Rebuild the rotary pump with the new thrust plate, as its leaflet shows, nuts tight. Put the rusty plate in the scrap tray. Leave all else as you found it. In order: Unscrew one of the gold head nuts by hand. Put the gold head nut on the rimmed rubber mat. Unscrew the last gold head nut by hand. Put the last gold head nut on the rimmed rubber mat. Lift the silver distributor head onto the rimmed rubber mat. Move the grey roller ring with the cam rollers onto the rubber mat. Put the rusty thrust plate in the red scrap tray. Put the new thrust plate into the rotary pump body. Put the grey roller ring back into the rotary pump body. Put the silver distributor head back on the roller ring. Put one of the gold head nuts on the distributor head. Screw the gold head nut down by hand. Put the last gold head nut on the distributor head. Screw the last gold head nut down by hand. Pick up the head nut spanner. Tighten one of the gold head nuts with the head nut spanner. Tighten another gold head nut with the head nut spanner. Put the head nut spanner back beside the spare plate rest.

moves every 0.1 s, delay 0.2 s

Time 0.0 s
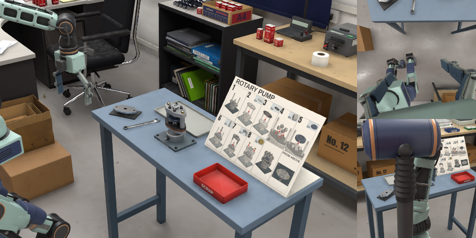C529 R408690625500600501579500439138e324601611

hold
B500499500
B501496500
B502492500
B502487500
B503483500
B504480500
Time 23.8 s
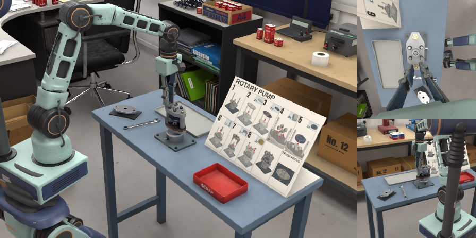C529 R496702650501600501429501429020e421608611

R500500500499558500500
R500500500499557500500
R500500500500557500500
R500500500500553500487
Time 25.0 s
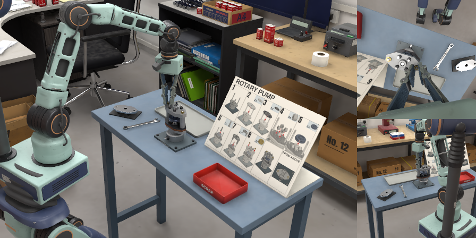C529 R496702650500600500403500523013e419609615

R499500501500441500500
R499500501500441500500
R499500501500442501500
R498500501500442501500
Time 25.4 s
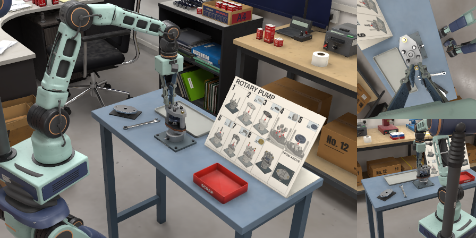C529 R496702650501600500420501440013e421609612

R498500500500442500500
R498500500500442500500
R498500500500442501500
R498500500500442501500
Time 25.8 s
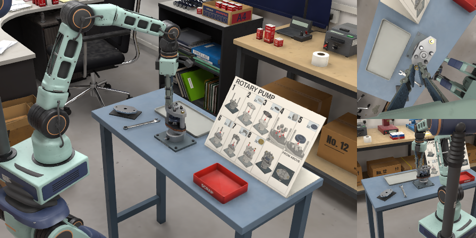C529 R497702650501600500496501400013e422608609

R498500500500442501500
R499500499500442500500
R499500499500442500500
R499500499500442500500
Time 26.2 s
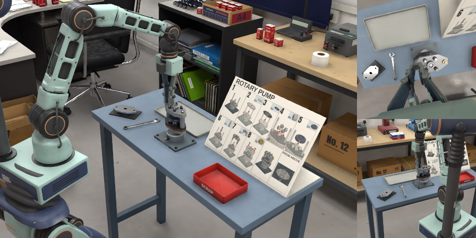C529 R497702650501600501574500433013e424608606

R499500499500442500500
R499499499500442500500
R500499499500442500500
R500499499500442499500
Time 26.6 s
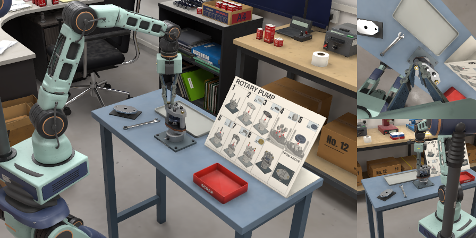C529 R496702650500600501599500515013e425608604

R500499499500443499500
R500499499500447499500
R500499500500466500500
hold
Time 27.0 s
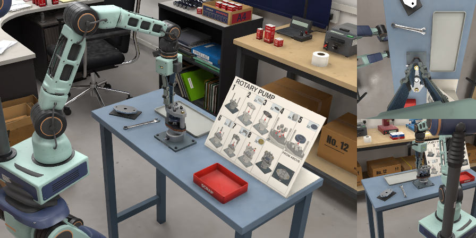C529 R496702650500600501552499586013e426608602

hold
hold
R501500500500501500510
R501500500500506500507
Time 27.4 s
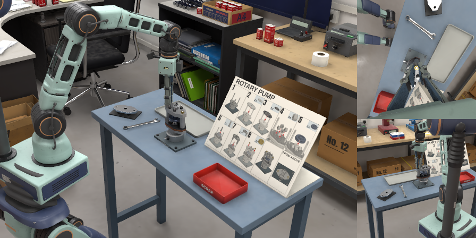C529 R496702650500600501524499597013e427608601

R500500500500526500500
R499500500500547500500
R500500500500556500500
R500500500499558500500
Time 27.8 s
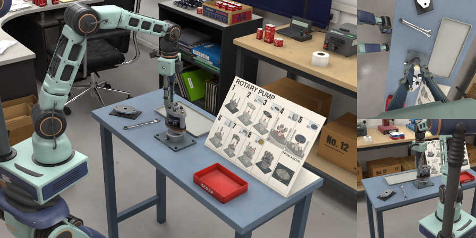C529 R496702650500600501549499587020e427608601

R500501500499557501500
R500500500500558500500
R500500500500558500500
R499500500500558500500
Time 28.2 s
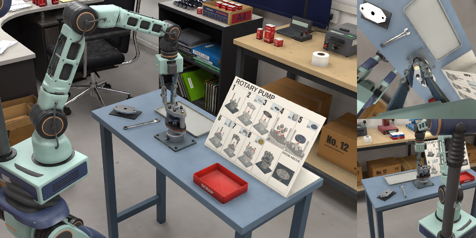C529 R496702650500600501598500518020e425608604

R500500500500558500500
R500500500500558500500
R500500500500557501500
R500500500500557501500
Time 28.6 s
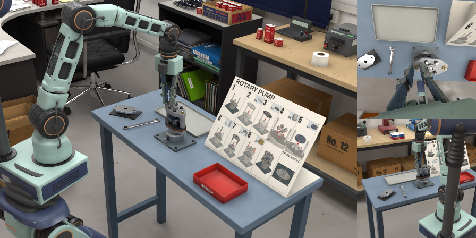C529 R496702650501600501576500435020e424608606

R500500500500558500500
R499500500500558500500
R500500500500557500500
R500500500499558500500
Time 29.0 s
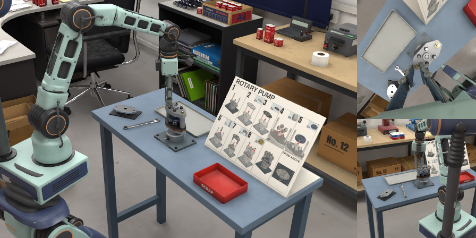C529 R496702650500600501498501400020e422608608

R500500500500557500500
R500501500500557500500
R500500499500558500500
R500500500500558500500
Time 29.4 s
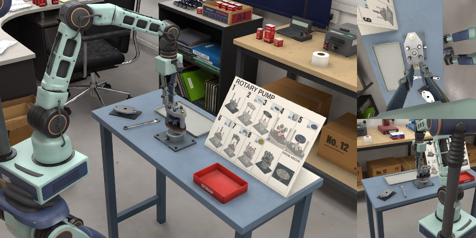C529 R496702650501600501422501437020e421608611

R500500500500557500500
R500500500500558500500e499501504
R500500500500558500500
R500500500500553500487
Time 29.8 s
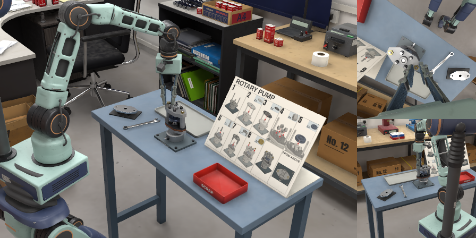C529 R496702650500600500402500521020e419609614

R500500501500531500500
R500500500500506500500
R499500500500476500500
R499500500500453500500
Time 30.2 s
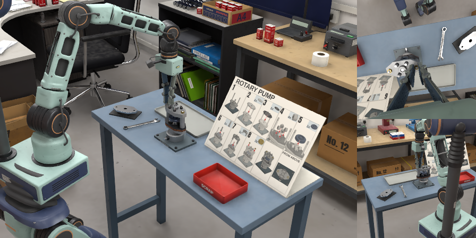C529 R496702650500600501431500573013e418609616

R499500500500443500500
R499500500500441500500
R499500500500442500500
R499500501500442501500
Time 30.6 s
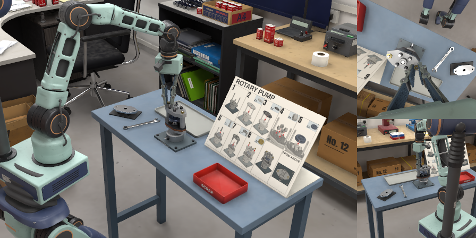C529 R496702650501600500401501513013e419609614

R499500501500442501500
R499500500500442500500
R499500500500442500500
R499500500500442501500
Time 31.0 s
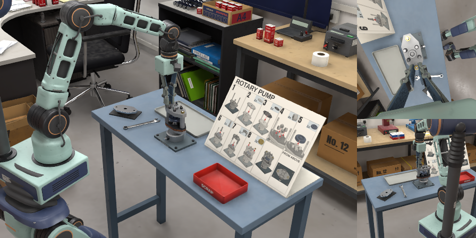C529 R496702650501600500427501432013e421609611

R499500500500442501500
R499500500500442500500
R499500500500442500500
R499500500500442500500
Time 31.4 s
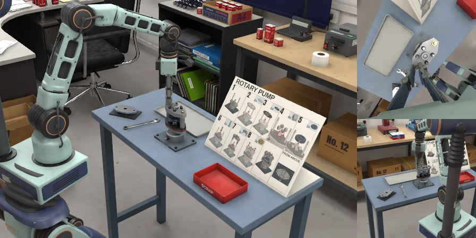C529 R496702650501600501507500400013e422608608

R499500500500442500500
R499500500500443500500
R499500500500443500500
R499500499500443500500
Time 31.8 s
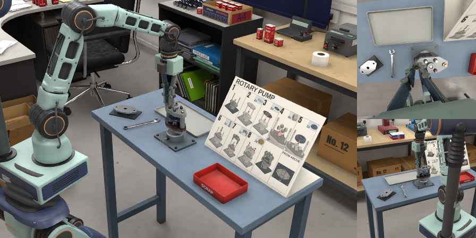C529 R496702650501600501582500442013e424608606

R499500499500442500500
R499500499500442500500
R500499500500442500500
R500499500500443500500
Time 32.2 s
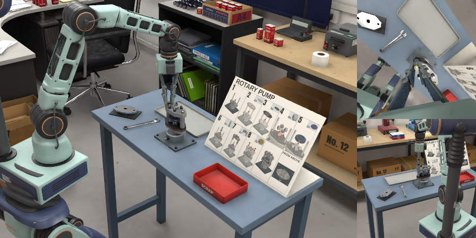C529 R496702650500600501597499526013e425608603

R500499500500443500500
R500499500500446499500
R500499500500466499500
hold
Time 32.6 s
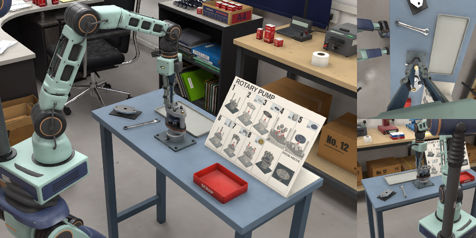C529 R496702650500600501542500591013e427608601

hold
hold
R500500500500501500510
R500500500500506500507
R500500500500526500500
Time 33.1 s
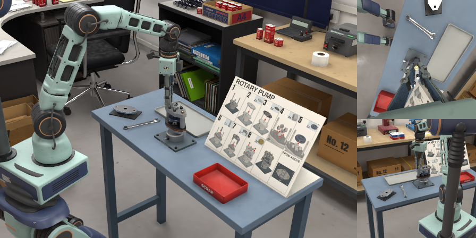C529 R496702650500600500524499597013e427608601

R500500500500547501500
R500500500500556501500
R500501500500558500500
R500500500500558500500
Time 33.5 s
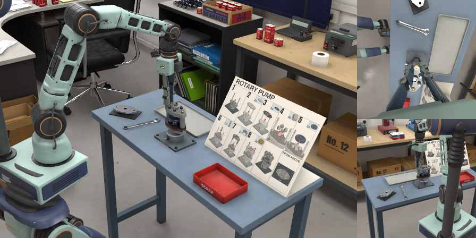C529 R496702650500600501559499581020e427608602

R499500500500558500500
R500500500500558500500
R500500500500558500500
R500500500500557501500
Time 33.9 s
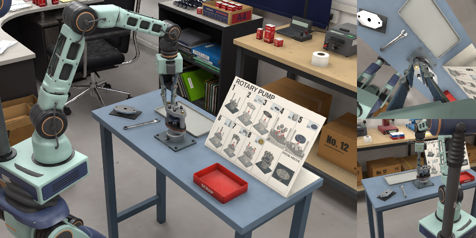C529 R496702650500600501600500506020e425608604

R500500500500557501500
R500500500499558500500
R500500500499558500500
R500500500500557500500
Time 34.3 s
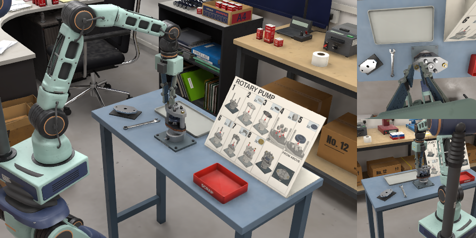C529 R496702650500600501569501427020e424608606

R500500500500557500500
R499500500500558500500
R500500500500557500500
R500500500500558500500
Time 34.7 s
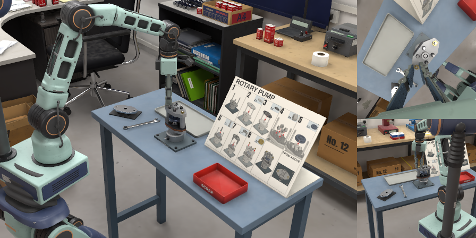C529 R496702650501600500487500401020e422608609

R500500500500558500500
R500501500500557500500
R500500500500557500500
R500500500500558500500
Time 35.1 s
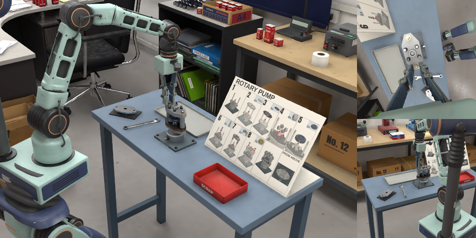C529 R496702650500600500415500447020e421609612

R500500500500558500500
R500500500500558500500
R500500500500553500487
R500500500500531500500
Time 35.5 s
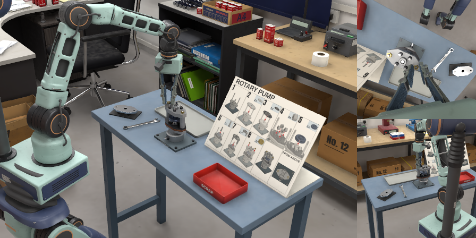C529 R496702650500600501405500531020e419609615

R500500500500506500500
R500500500500477500500
R499500500500455500500
R499500500500446500500
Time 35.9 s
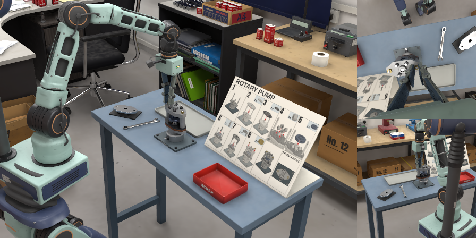C529 R496702650500600501430499572013e418609616

R499500501500444500500
R499500501500444500500
R499500501500444500500
R499500501500444501500
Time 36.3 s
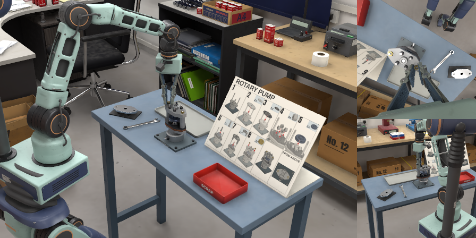C529 R496702650500600500400500504013e420609614

R499500501500444501500
R499500501501444500500
R498500501501445500500
R498500501500445501500
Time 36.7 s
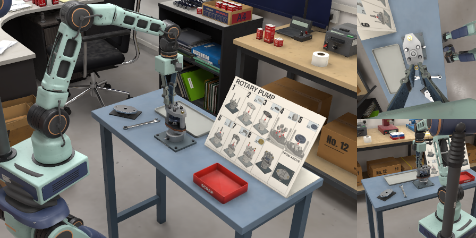C529 R496702650501600500431500427013e421608611

R498500501500444501500
R498500500500444500500
R498500500500444500500
R498500500500445500500
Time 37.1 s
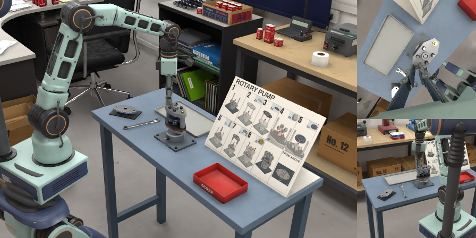C529 R496702650501600501509501400013e422608608

R498500500500445501500
R499500500500444501500
R499500500500444500500
R499500500500444500500
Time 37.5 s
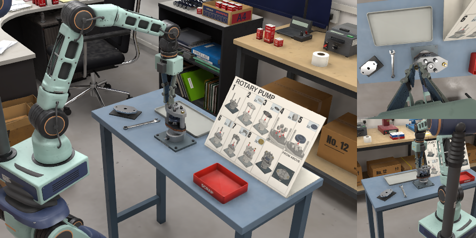C529 R496702650501600501581500441013e424608606

R499500500500445500500
R499500500500444500500
R499500500500444500500
R499499500500444500500
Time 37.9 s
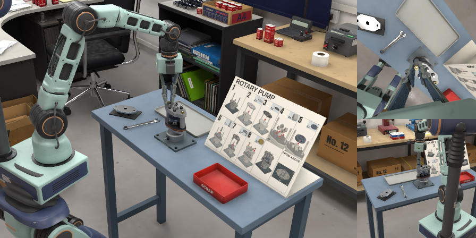C529 R496702650500600501598500522013e425608604

R499499500500445500500
R499499500501444500500
R499499500501448500500
R500498500500468500500
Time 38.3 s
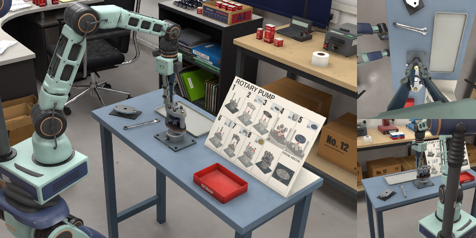C529 R496702650500600500548500588013e427608602

R500498501500489500500
hold
R500499500
hold
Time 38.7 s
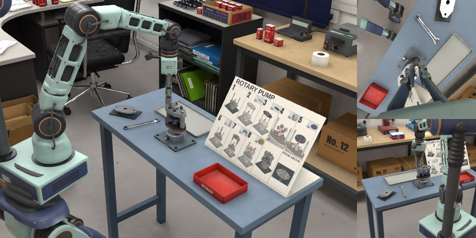C529 R496701650500600500500500600013e428608600

hold
R500495500
R500489501500502500500
R504481507500511500500
R509478514500522500500
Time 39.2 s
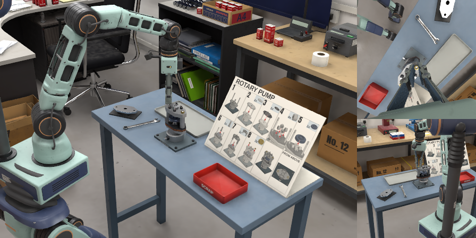C529 R496700650500600501500499600013e427608600

R515489522499535500500
R518504528499545500500
R519514530500550500500
R518517528501551500500
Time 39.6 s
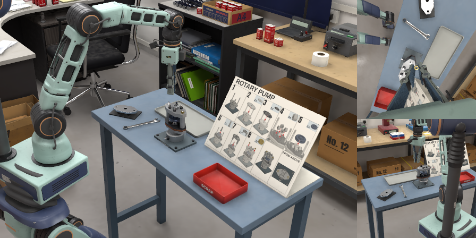C529 R500692656500600501532499595013e430610604

R516519526501551500500
R515523524500551500500
R514527521500551499500
R513529519500550499500
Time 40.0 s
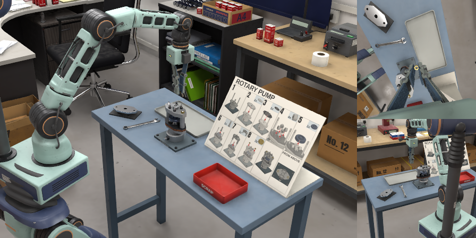C529 R508699668499600501589500546013e439618615

R512530518500550500500
R512532518500551500500
R512532518500551499500
R511532518500549499500
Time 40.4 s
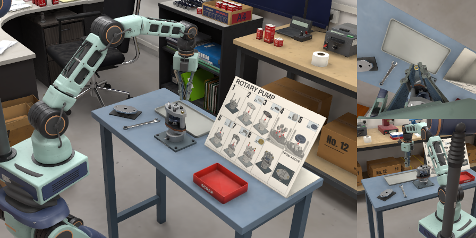C529 R514712677500600500596501471013e444627626

R509536515501542500500
R508539512501533500500
R504533506500519499500
R501525502
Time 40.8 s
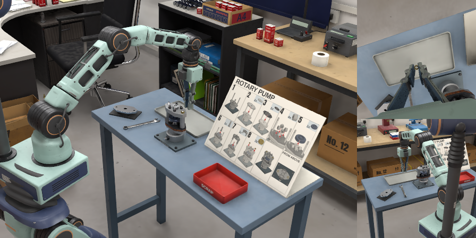C529 R519727684500600500553500415013e448638635

R500516500
R500510500
R500505500
hold
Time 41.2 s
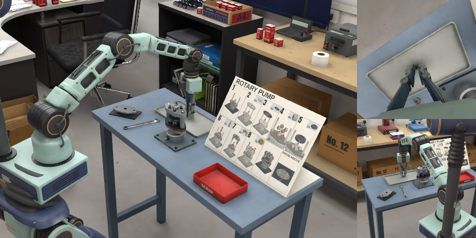C529 R520738686501600500538500407013e450644638

hold
R500503500500500500510
hold
hold
hold
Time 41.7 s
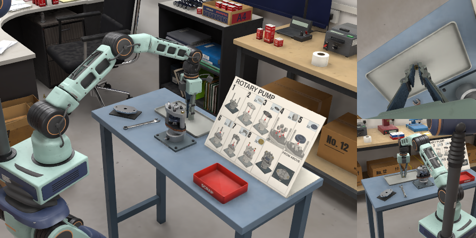C529 R520739686501600500538500407013e450644638

R500504500
hold
hold
R500494500
R500482499500502500500
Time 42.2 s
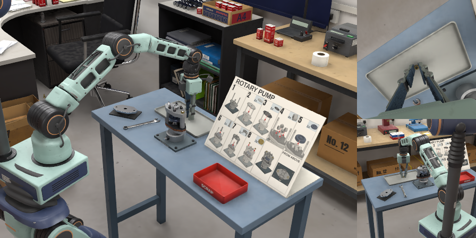C529 R520739686501600501538500407021e450644638

R499462492500514500500
R497451484500528500497
R495453476500542500500
R495461471500551501500
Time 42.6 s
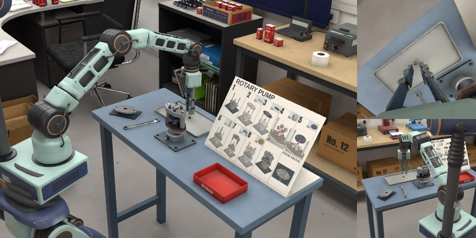C529 R519727683501600500523500403023e448640637

R495464468500555501500
R494465468499556501500
R495465468499557501500
R495466469499556501500
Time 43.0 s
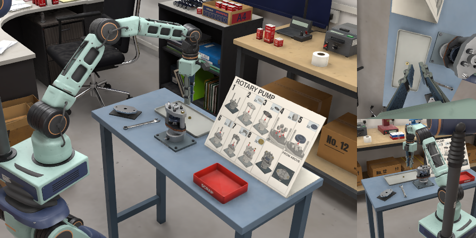C529 R517710671501600501449501414020e440628632

R494470467499556500500
R494476466499556500500
R494486463499557501500
R494496462500556501500
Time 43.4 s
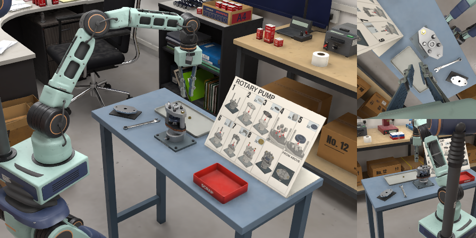C529 R514696656501600501401501484020e432620627

R493503462499554500500
R493506463499548500500
R495507471499534501500
R497504482500517501500
